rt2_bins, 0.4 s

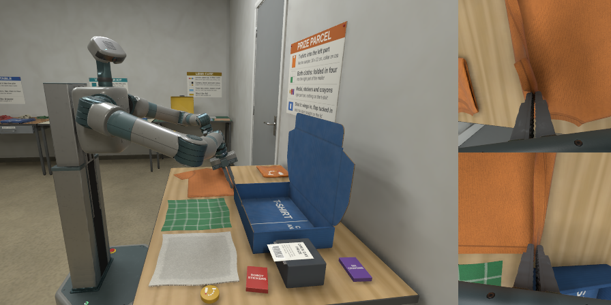R 647 -101 810, 34 0 -94, 94 0 34, 5. L 602 209 858, 34 0 -94, -94 0 -34, 4. Base. Camera 463 -1284 1302, 13 96 -26, 99 -13 1

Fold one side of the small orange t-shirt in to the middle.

0 119 128 121 128 110 128 241 102 127 103 128 110 128 242 128 128 128
